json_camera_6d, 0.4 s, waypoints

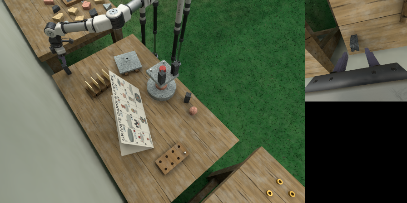R -603 -279 1162, -16 56 81, 64 69 -35, 52. Base. Camera 1042, 0 -46 -89
{"arm": {"position": [-0.603, -0.279, 1.162], "rotation": [0.753, -0.462, 0.469, 0.638, 0.687, -0.348], "gripper": 0.052}, "base": [0.000, 0.000, 0.000]}

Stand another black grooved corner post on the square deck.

{"arm": {"position": [-0.617, -0.245, 1.219], "rotation": [0.780, -0.429, 0.456, 0.603, 0.710, -0.364], "gripper": 0.052}, "base": [0.000, 0.000, 0.000]}
